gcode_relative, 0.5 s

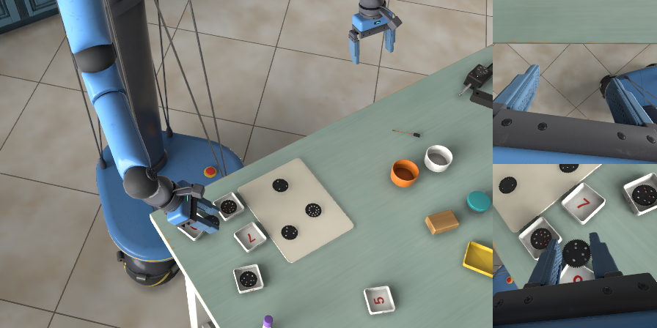R 472 -238 57, 50 47 -73, 68 -74 0, 41. L 467 402 151, 25 -3 -97, -44 -89 -9, 94. Base. Camera 989 -751 1342, -36 44 -82, 74 67 3

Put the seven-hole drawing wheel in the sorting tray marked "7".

T1 G91 G1 X73.1 Y41.5 Z-13.8 A-0.9 B0.8 C-7.5 S36.9
